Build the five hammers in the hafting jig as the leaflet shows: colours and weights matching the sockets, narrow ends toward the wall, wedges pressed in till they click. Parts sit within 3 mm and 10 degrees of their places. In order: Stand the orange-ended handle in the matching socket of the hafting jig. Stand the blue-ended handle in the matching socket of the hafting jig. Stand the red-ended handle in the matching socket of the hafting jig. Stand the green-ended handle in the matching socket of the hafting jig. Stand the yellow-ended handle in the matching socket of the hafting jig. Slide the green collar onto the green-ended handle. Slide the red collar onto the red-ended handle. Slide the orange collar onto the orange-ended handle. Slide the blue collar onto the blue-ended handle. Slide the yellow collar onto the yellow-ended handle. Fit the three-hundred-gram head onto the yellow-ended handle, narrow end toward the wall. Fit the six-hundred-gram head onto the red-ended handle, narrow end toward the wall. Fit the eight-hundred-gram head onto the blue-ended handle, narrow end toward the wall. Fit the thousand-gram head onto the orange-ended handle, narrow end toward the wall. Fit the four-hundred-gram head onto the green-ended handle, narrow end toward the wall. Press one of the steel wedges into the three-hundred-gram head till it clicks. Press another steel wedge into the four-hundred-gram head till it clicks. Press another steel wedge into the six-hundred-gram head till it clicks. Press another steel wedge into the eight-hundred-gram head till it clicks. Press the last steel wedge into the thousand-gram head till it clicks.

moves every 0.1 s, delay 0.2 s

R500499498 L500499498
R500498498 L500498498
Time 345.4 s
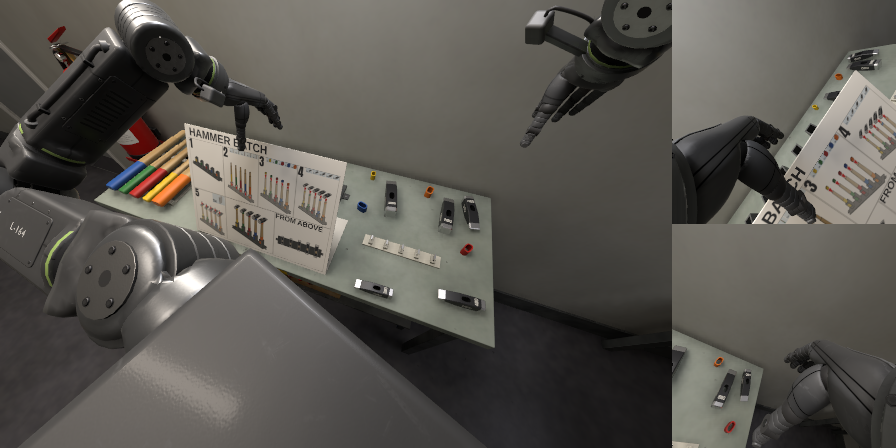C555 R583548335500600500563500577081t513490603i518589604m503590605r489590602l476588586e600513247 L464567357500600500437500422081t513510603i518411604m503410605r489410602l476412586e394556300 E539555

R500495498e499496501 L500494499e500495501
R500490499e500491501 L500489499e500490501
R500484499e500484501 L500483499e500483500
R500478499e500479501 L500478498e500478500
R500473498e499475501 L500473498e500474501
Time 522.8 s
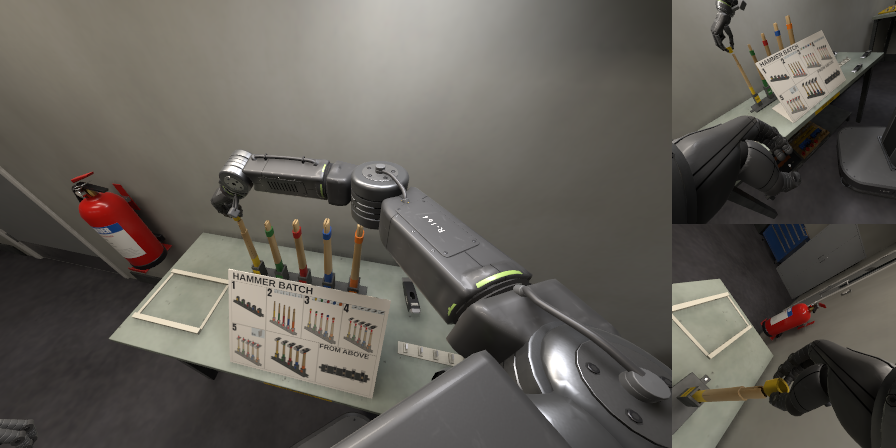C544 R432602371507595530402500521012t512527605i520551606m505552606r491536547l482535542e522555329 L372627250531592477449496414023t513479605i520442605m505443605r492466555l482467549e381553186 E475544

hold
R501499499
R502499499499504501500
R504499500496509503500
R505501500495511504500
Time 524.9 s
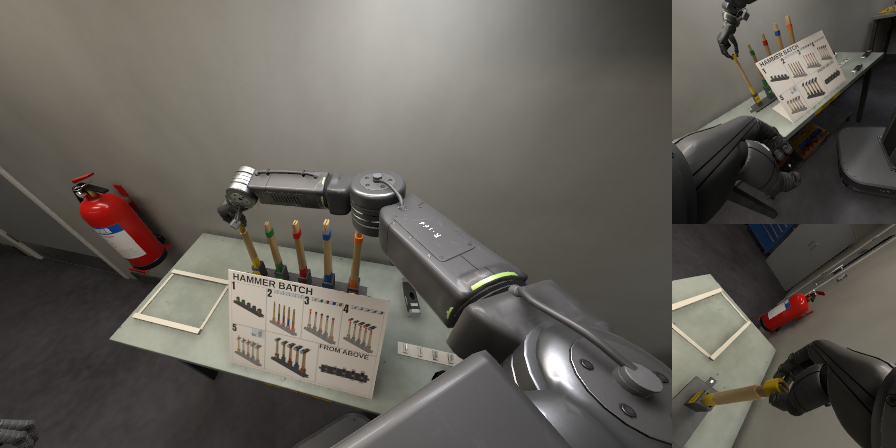C544 R432611371506597524405498531013t512526605i520551606m505552606r491536547l482535542e522559328 L372628250531592477449496414023t513479605i520442605m505443605r492466555l482467549e381553186 E475544

R502506499
R502507500
R502507500
R502506499
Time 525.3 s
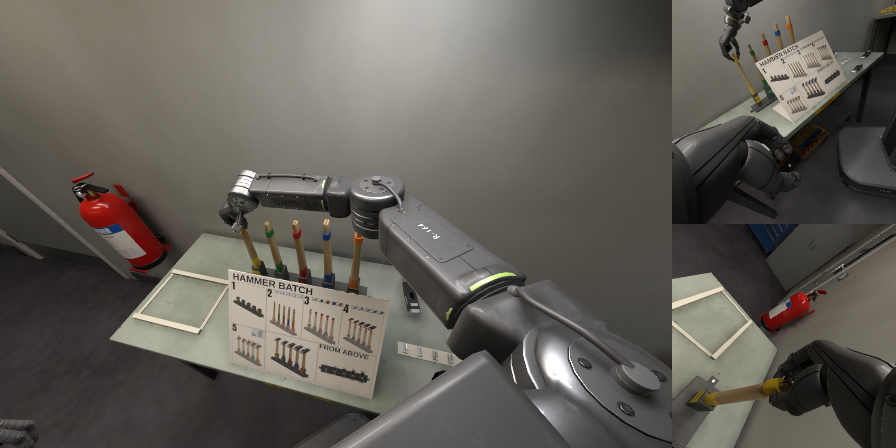C544 R433614371506597524405498532013t512526605i520551606m505552606r491536547l482535542e522560328 L372628250531592477449496414023t513479605i520442605m505443605r492466555l482467549e381553186 E475544

R501505499
hold
hold
hold
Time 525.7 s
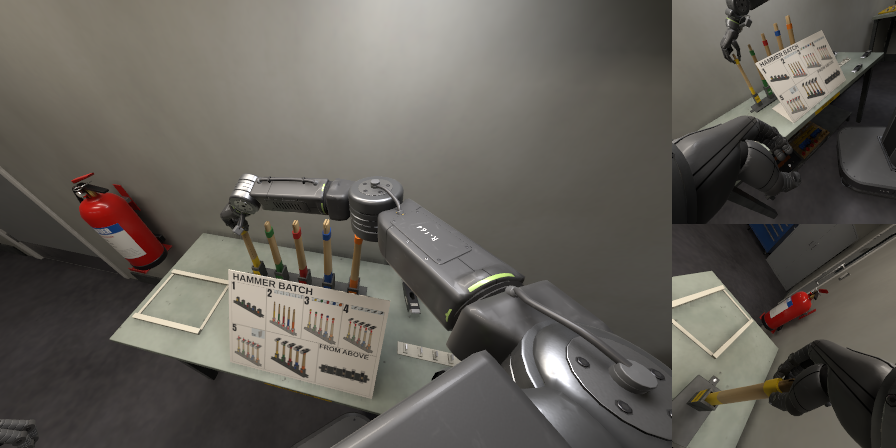C544 R433616371506597524405498532013t512526605i520551606m505552606r491536547l482535542e522562328 L372628250531592477449496414023t513479605i520442605m505443605r492466555l482467549e381553186 E475544

R502500499t501507498i499496499m500497499
R502499499t500501500i500499500m500499500
Rt500499500i500501500m500501500
R502497499t500499500i500502500m500502500
R502488499t500498500i500502500m500502500
R502476499t500501500i500499500m500499500
R502464499t500497500i500504500m500504500r500500501l500500501
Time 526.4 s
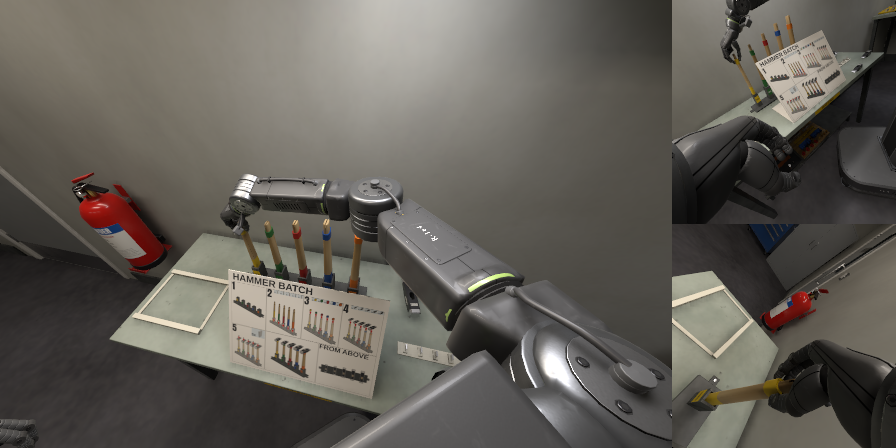C544 R433616371506597524405498532017t512524605i520553606m505554606r491536547l482535542e522562328 L372628250531592477449496414023t513479605i520442605m505443605r492466555l482467549e381553186 E475544

R503457497500498500500t501492500i500509500m500509500r500499503l500499503e503476504
R512457486497493500500t501490500i500511500m500511500r500497504l501497503
R522461473493487500500r500499505l500499503
R535473461491482501500
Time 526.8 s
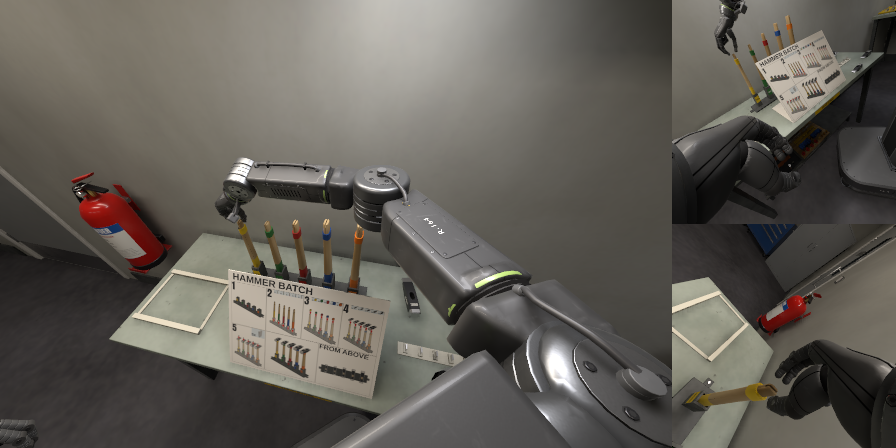C544 R433604370506597525405498530028t512519605i520559606m506560606r492535549l482534544e523556329 L372628250531592477449496414023t513479605i520442605m505443605r492466555l482467549e381553186 E475544

R544485454489480502500r500500502l500500501
R549495452489479503500r500500502l500500501
R551501451489479504500l500500501e558511503
R552505452490479505500r500500502l500500501
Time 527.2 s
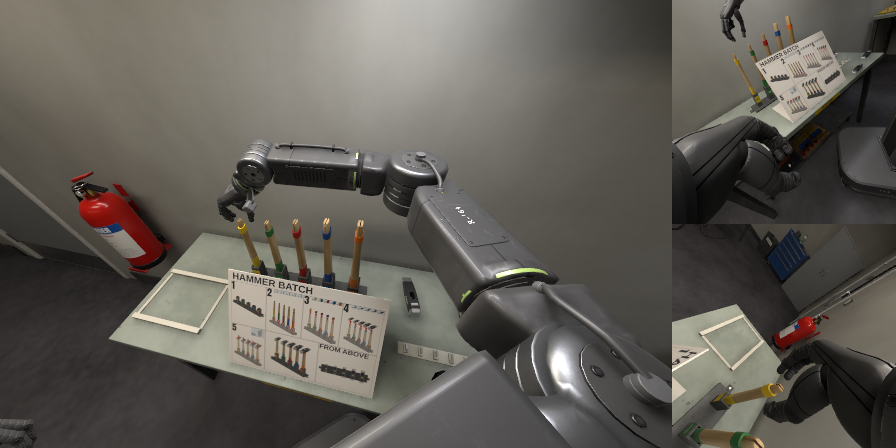C544 R444595357500599516401498511038t513514605i520565606m505565606r492534553l482533547e537552333 L372627250531592477449496414023t513479605i520442605m505443605r492466555l482467549e381553186 E475544

R553508453491479505500l501500501
R554511454492479506500l501500501
R554513456493479506500l500500501
R555515457494479506500l500500501
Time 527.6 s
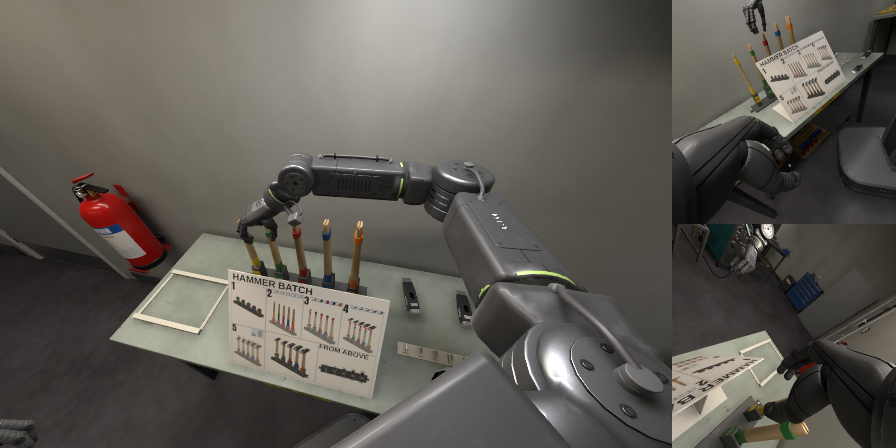C544 R460597341491599505401492487039t513514605i520565606m505565606r492534555l482533548e558557333 L372628250531592477449496414023t513479605i520442605m505443605r492466555l482467549e381553186 E475544

R555516458495479506500l500500501e551513480
R556518459496479505500e550511477
R556520460497479505500e548507475
R556522461498480505500
